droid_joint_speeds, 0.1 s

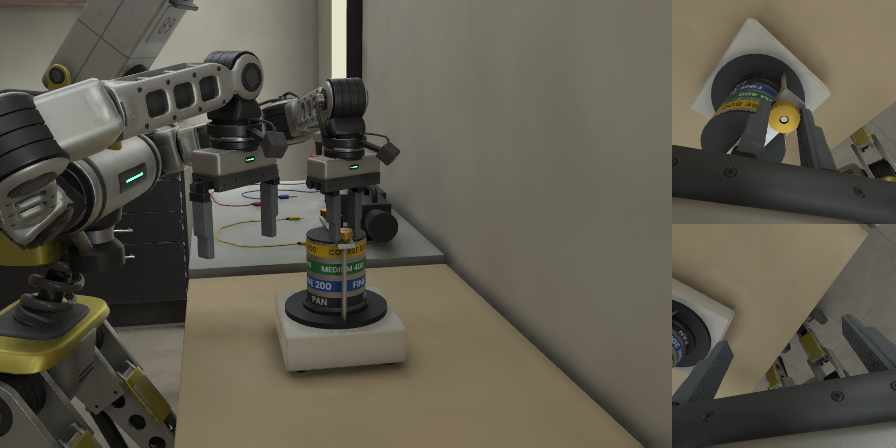R joints 135 58 -106 117 -59 99 -91, 340 -230 1053, 0 0 -100, -50 -86 0, 110. L joints 103 2 -82 68 -81 102 -160, 466 -39 1012, 0 -1 -100, -73 -68 0, 28. Torso joints 334. Base. Camera 537 -1068 1298, -8 96 -26, 100 8 0

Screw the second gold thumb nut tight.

[0.00, 0.00, 0.00, 0.00, 0.00, 0.00, 0.00, 0.00, 0.06, 0.00, -0.09, 0.01, 0.07, -0.05, 2.18, 0.61, 0.000, 0.000, 0.000, 0.00]
